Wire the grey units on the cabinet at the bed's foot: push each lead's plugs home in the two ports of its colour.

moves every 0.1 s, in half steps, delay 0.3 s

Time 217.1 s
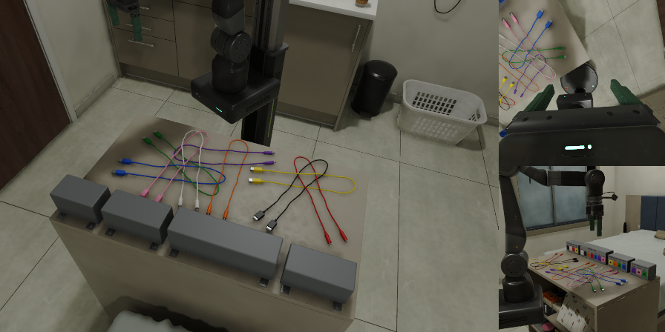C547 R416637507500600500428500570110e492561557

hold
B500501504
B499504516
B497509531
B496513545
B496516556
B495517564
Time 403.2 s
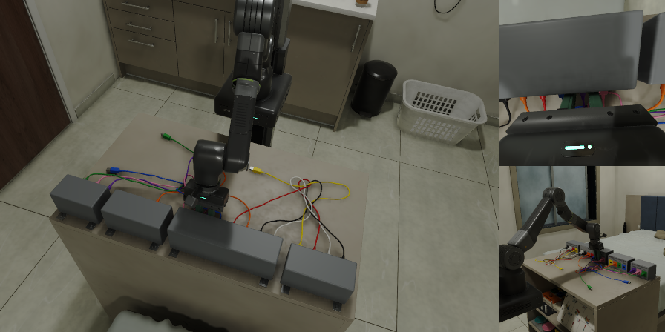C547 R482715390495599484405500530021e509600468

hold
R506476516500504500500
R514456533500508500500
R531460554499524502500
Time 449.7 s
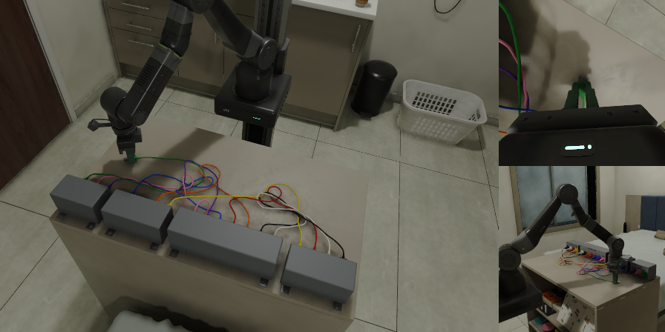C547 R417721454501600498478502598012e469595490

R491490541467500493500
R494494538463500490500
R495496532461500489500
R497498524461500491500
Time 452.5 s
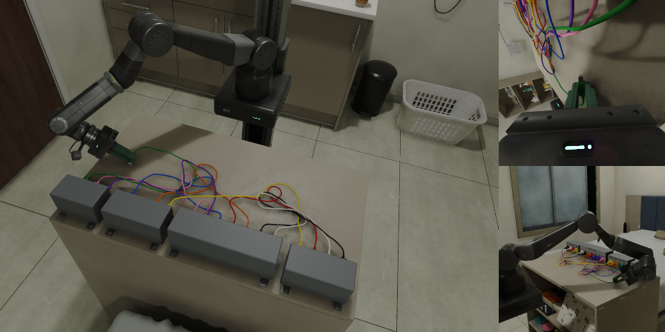C547 R420719451581558492442582506012e439628490

R504498501499500502510
R504498501499500502505
R502498501500500500500
hold
R501498502
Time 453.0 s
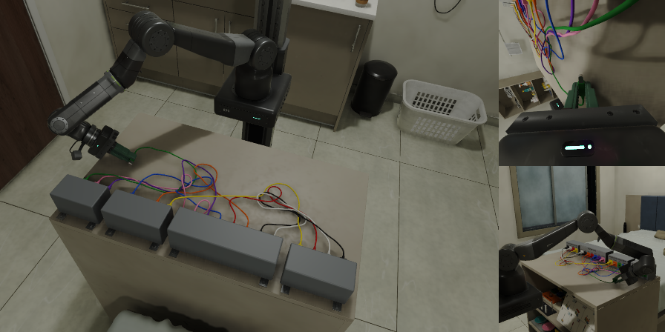C547 R420719451581558492442581506012e439628490

hold
hold
hold
hold
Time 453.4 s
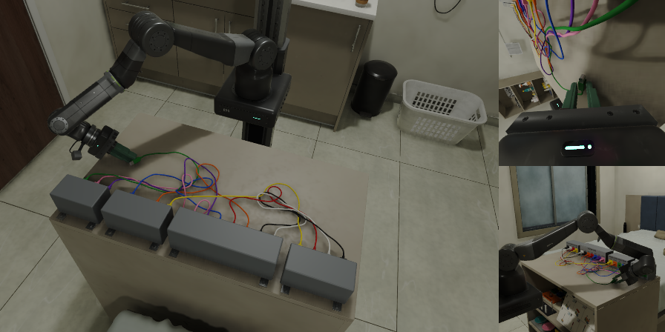C547 R420719451581558492442581506017e439628490

hold
R499488502501506511500
R498480501503514526507
R500478500507522541500
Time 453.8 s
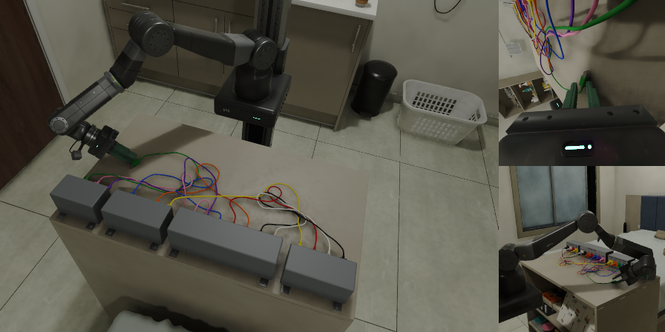C547 R420719451581558492442581506017e439628490

R502486499512528553500
R505492497515530558500
R505498497519532559500
R507500498523532558500
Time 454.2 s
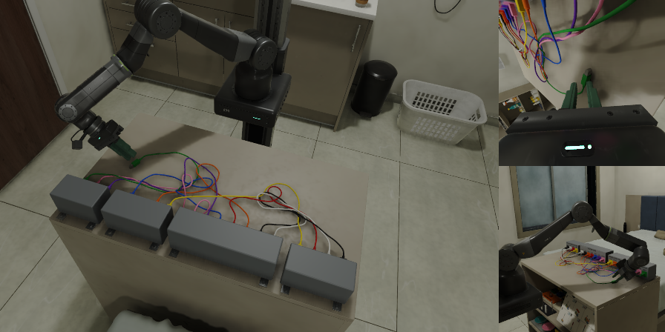C547 R419716451564576486426565517024e445615493

R507500498526530555500
R507500496525526546500
R508500494520520534500
R505500497509512519500
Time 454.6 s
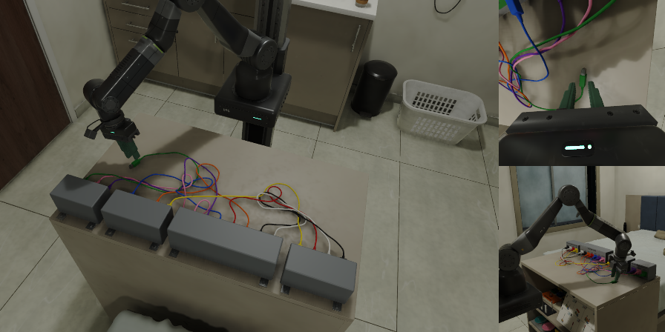C547 R420715451522597490414524544024e462596495

R504500501502504507500
hold
hold
hold
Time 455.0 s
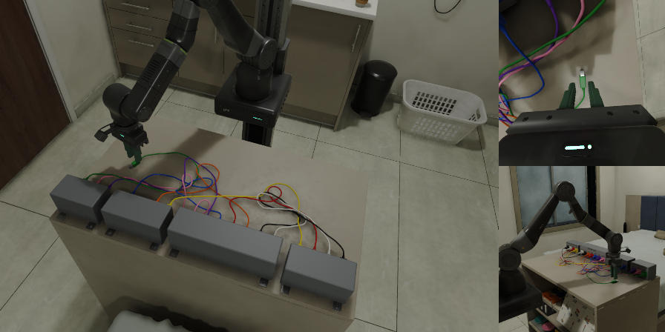C547 R421716450500600499418500557024e473592491

R499512502
R499524502502500499500
R500524500
R500518500
hold
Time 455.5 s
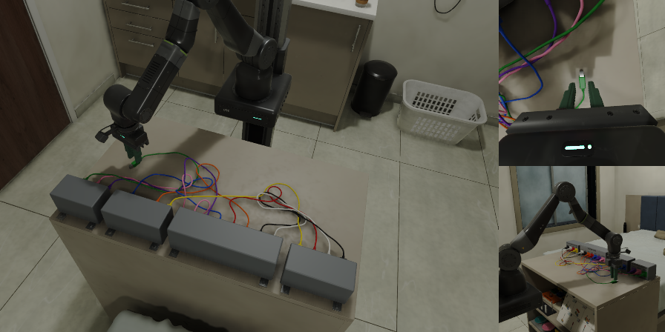C547 R421718450500600500418500557024e472592491

R501502502
R502498501499500502476
hold
hold
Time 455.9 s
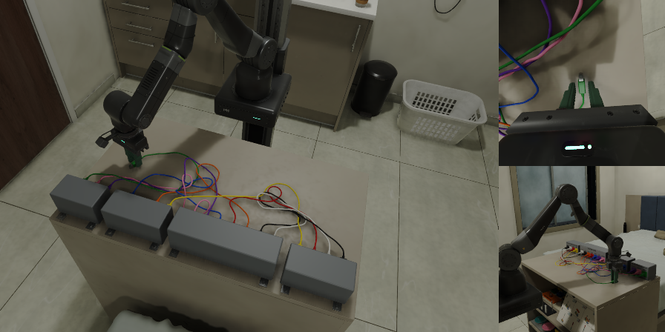C547 R421721450500600501418500557024e471595488

hold
hold
hold
hold
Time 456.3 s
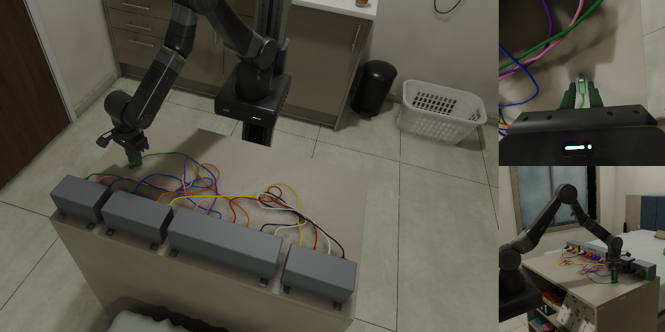C547 R421721450500600501417499557013e471595488

hold
R501498502494500492500
R499498502490500485500
R499498504485500477500
R499498504481500472500
R499498502479500471500
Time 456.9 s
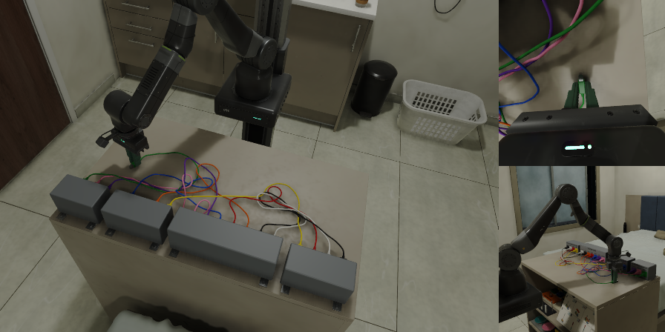C547 R421721450502600499418502557012e470595489

R499498502479500471500
R499500504479500469500
R499500504481500470500
R499500502482500474500
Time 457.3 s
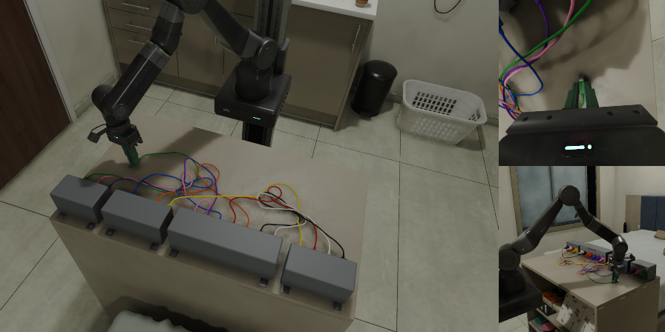C547 R420721450521597485420526555012e463597493

R499500502485500479500
R501500502491500487500
R501500502494500492510
R504500501497500495504
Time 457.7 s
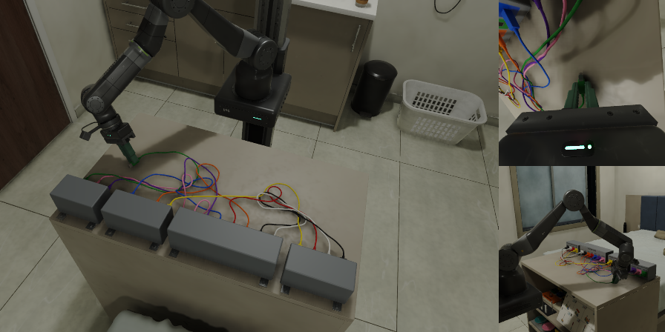C547 R419721450542586471429551549012e453602497

hold
hold
hold
R501502502
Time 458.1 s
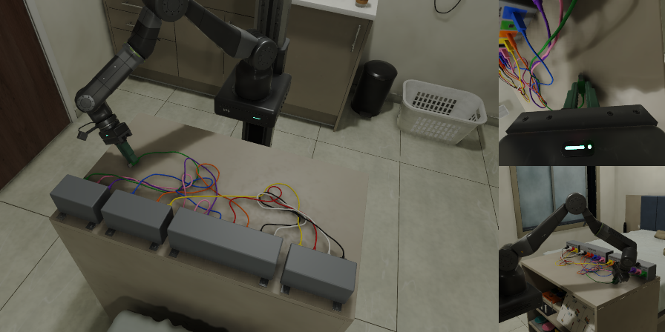C547 R420720450549580466434560545020e449605498

hold
hold
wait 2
R501496502508500510500
R501490502515500523504
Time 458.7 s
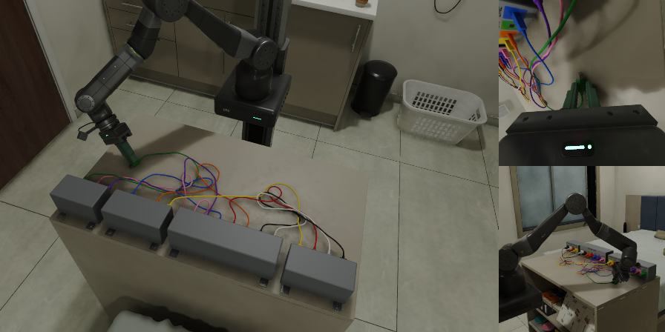C547 R419721450549580467434559545015e449605498

R506486502519498528500
R509486498522500533500
R512490495523500535500
R515492492522500533497
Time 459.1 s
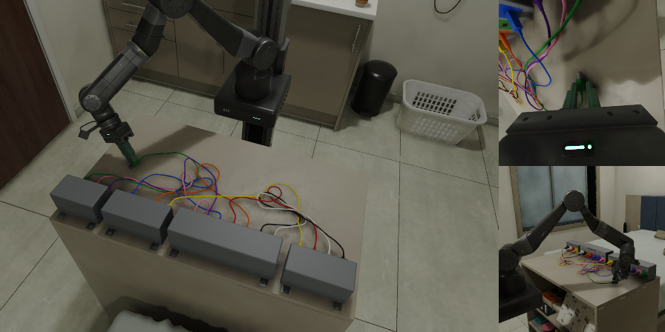C547 R419719451540587473428549549016e453602497

R520496489519500528500
R522498487516500525500
R522500487512500518500
R522502489506500510500
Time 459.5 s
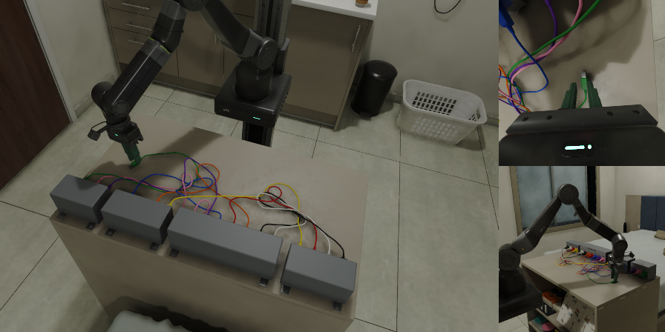C547 R422718449517598489419521555019e465595493

R515506492
R507508496
R504508499
R501506502
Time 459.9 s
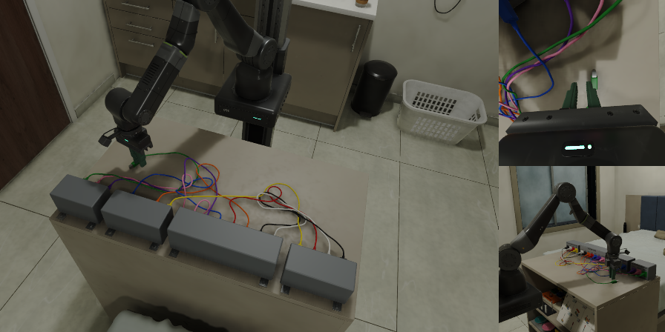C547 R426718446506600496417507556016e473593490

R499502504
R496500505
R494496507
R494492507502500501500
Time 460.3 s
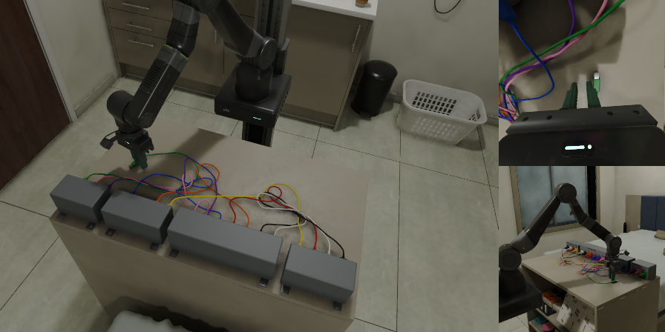C547 R427720446506600496417508556016e473594488

R494492507505500505500
R494494507506500510500
R492496508506500510500
R490498508504500507500
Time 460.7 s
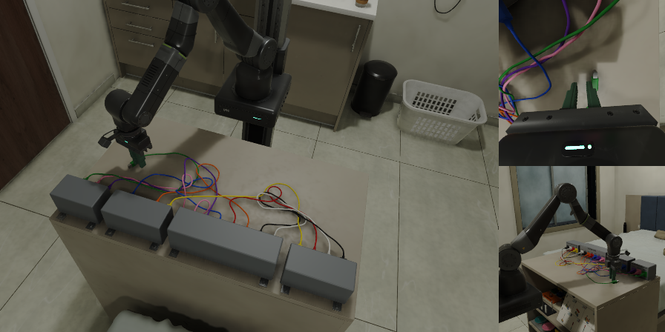C547 R425719447506600497417506556016e472594489

R492500508504500507500
R492500508504500507500
R496500505
hold
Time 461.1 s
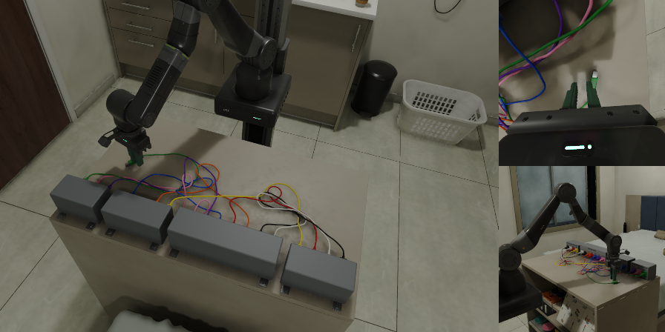C547 R423719448499600501417499556016e473593489

hold
hold
R498486506488508507508
R497476512473516515500
R493482517465520522500
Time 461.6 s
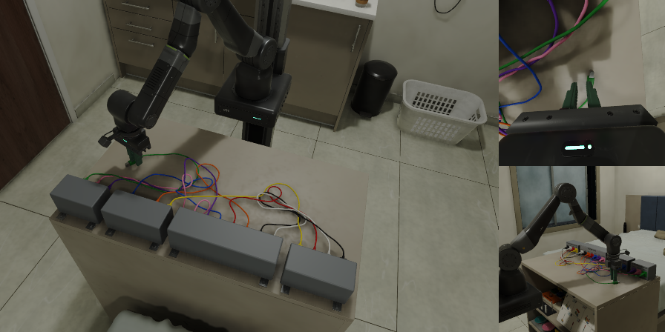C547 R422719449497600502417496556016e473594488

R489500518467520522500
R491512510479512515500
R496520501
R497520497
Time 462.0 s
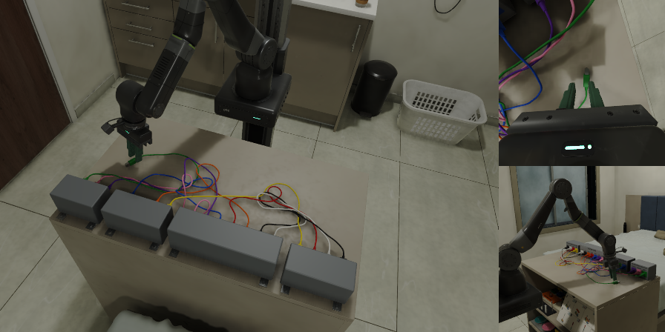C547 R421717451486598486424498565024e476587494

R499514498500500500476
R500504500
hold
hold
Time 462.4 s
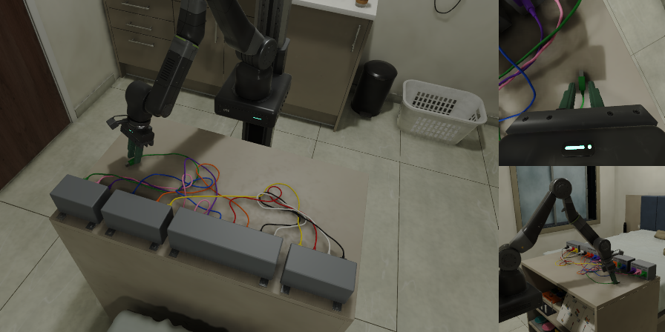C547 R419721452479595478427499569024e475588494

R502500501
hold
hold
hold
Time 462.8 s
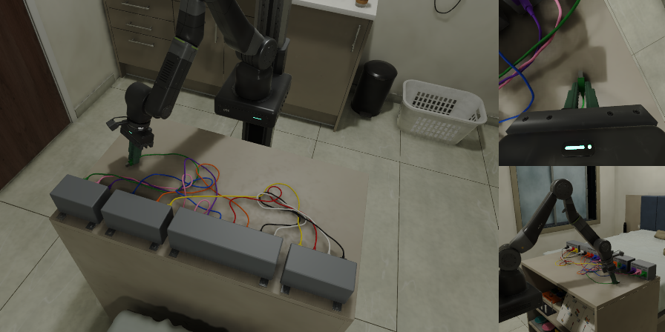C547 R419721452479595478427500569012e474589494

R502496509502512499500
R501492519505524497500
R502490532511540497500
R502490544516556494500
R502488554518570488500
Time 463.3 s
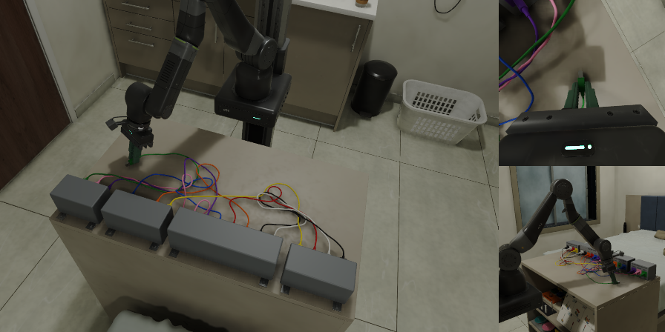C547 R419721453478596481432499573012e474589494

R500484560519578484500
R500484562517582478500
R500484560514580473500
R501482556508574469500
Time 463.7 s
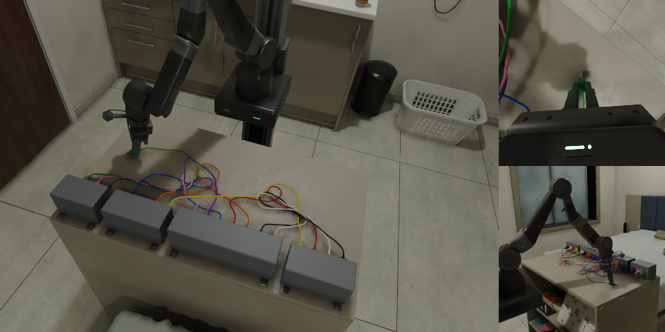C547 R419719463482598502471492595012e475588494

R501482548502566469500
R501486535496552470500
R500488523490538470500
R501488511483524470500
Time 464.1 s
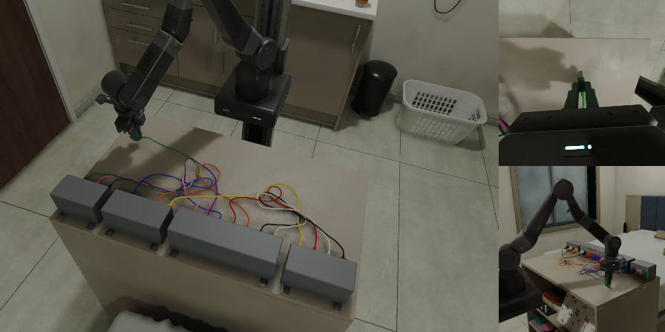C547 R418715476508599514527484595012e469589498

R501488502477516469500
R500490500472512465500
R498490499465512461500
R501490498462512458500
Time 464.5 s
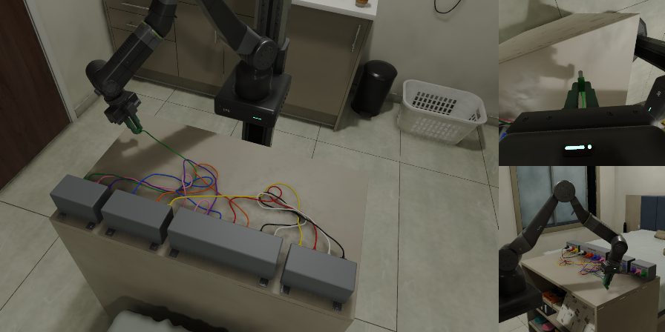C547 R418713480533594500547483587012e460591505

R501490496460512458500
R501492496458514457500
R499492498458514455500
R499492498462514458500
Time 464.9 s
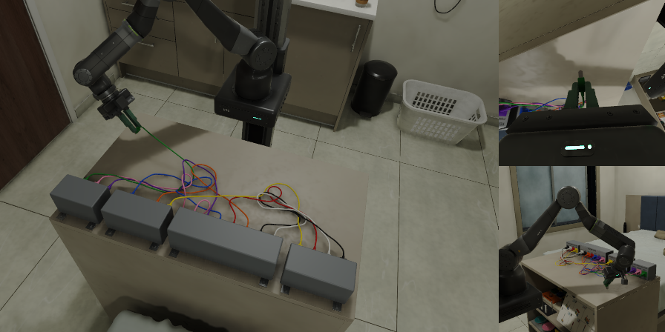C547 R418711479558577473551491586012e448597512

R501492498465514461500
R503494497470514465500
R502496499475514470500
R502496499481514480500
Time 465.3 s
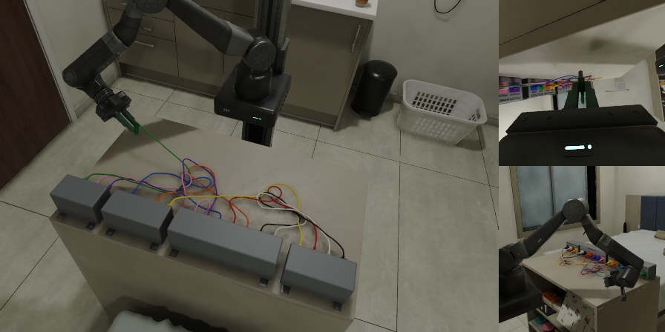C547 R417709478574543447559499581012e434609519

R502496501489512489500
R504496501495506495500
hold
R502500501
